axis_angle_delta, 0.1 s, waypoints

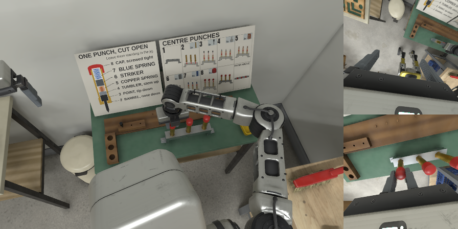R 492 -138 151, 0 0 -100, -7 -100 0, 26. L 472 254 540, 0 0 -100, 0 -100 0, 110. Base. Camera 102 -10 1024, 44 -14 -89, -31 -95 0

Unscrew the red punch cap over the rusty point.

right position: 0.0 0.0 -0.1; rotation: 0.00 0.00 1.00 16.1; gripper: 0.0
left position: 0.1 0.0 0.0
base: 0.0 0.0 0.0
